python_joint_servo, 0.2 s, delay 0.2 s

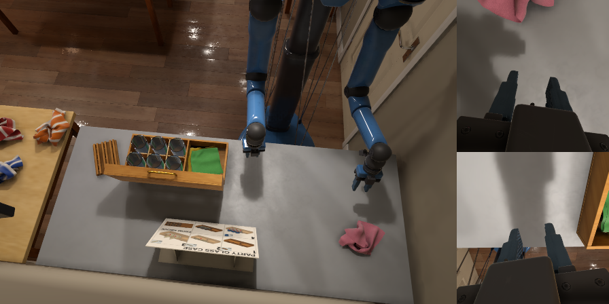R joints -2 -2 109 0 -107 -7, 421 -202 962, 0 0 -100, 17 -99 0, 34. L joints 9 5 100 3 -85 -9, 541 277 972, 35 0 -94, -1 -100 -1, 41. Torso joints 825. Base. Camera 965 -260 2255, -39 -4 -92, -9 100 0
right.servo_j([-0.039, -0.027, 1.903, 0.001, -1.875, -0.129])
right.gripper.move(0.034)
left.servo_j([0.157, 0.095, 1.748, 0.052, -1.488, -0.161])
left.gripper.move(0.041)
torso.move(0.825)
base.move(0.000, 0.000, 0.000)

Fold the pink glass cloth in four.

right.servo_j([-0.053, -0.016, 1.889, -0.002, -1.876, -0.115])
left.servo_j([0.170, 0.106, 1.724, 0.061, -1.480, -0.173])
base.move(0.008, 0.012, 0.001)
